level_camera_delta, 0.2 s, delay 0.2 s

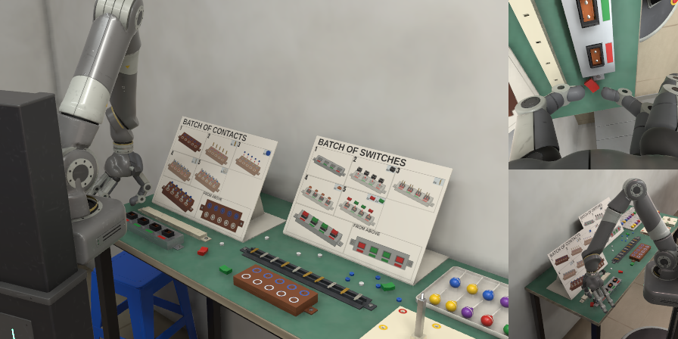R -404 716 1626, -5 100 -3, -84 -6 -54, 26, tips 0 -26 158, 30 122 159, 0 23 160, -30 125 157. Base. Camera 760, 0 35 94, 100 1 0

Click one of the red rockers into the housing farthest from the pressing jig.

R495504508500458500499t500500500i500503498m500499500r500501500
